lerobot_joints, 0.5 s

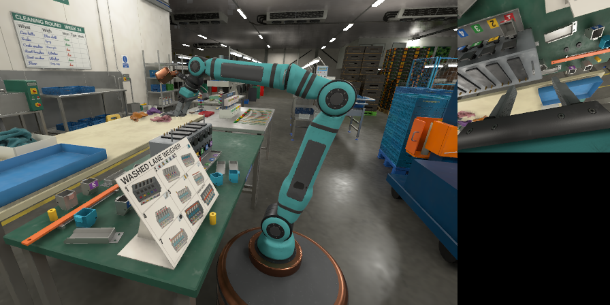R joints -55 -19 104 3 68 -6, 341 410 351, 23 40 -89, -87 49 0, 72. Base. Camera -708 437 531, 91 -23 -34, -24 -97 2
{"j1.pos": -54.6, "j2.pos": -18.8, "j3.pos": 103.8, "j4.pos": 2.7, "j5.pos": 67.6, "j6.pos": -6.4, "grip.pos": 66, "forward.pos": 0.0, "left.pos": 0.0, "turn_left.pos": 0.0}

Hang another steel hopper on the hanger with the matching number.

{"j1.pos": -66.6, "j2.pos": -8.9, "j3.pos": 97.9, "j4.pos": -2.8, "j5.pos": 68.6, "j6.pos": 6.8, "grip.pos": 66, "forward.pos": 0.0, "left.pos": -0.1, "turn_left.pos": 0.0}
